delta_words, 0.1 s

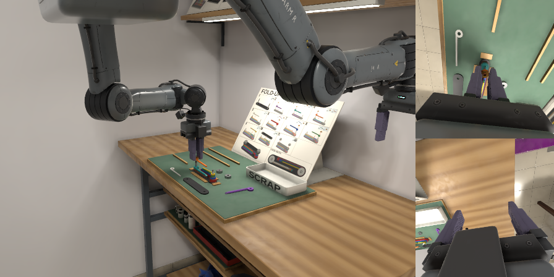R 466 228 780, 0 100 0, 51 0 -86, 94. L -39 380 1110, 0 100 0, 86 0 51, 16. Base. Camera 452, 0 28 96, 100 0 0

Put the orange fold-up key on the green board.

R right 0 L up 7 tipaway 0 close 4 B500500500
